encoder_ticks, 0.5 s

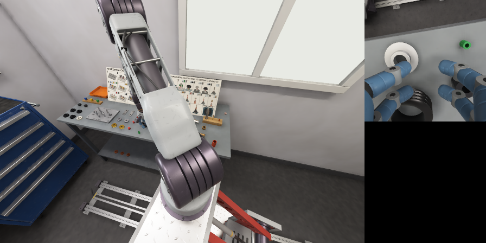R joints 37 49 111 0 19 -38, 607 -304 880, 0 0 -100, 100 4 0, 34, tips 18 -25 146, 18 25 147, -18 25 146, -18 -25 146. Torso joints 545. Base. Camera 160 117 1518, 28 -63 -72, -91 -41 0
2464,2609,3315,2044,2268,1612,34,18,-25,146,18,25,147,-18,25,146,-18,-25,146,545,0,0,2048

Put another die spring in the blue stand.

2392,2674,3210,2038,2303,1715,35,18,-25,147,18,25,147,-18,25,146,-18,-25,147,545,0,0,2048
